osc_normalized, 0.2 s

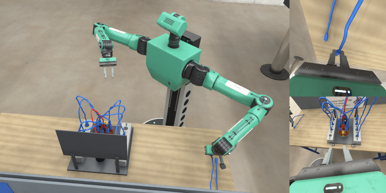R 468 -179 316, 42 60 -68, 82 -57 0, 34. L 322 570 96, -31 -28 -91, 68 -73 -1, 15. Base. Camera 1185 821 1219, -55 -51 -66, -71 71 4

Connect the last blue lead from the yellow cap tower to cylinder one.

[0.000, 0.000, 0.000, 0.000, 0.000, 0.000, 0.39, 0.009, -0.068, 0.231, 0.193, -0.255, -0.130, 1.00, 0.000, 0.000, 0.000]
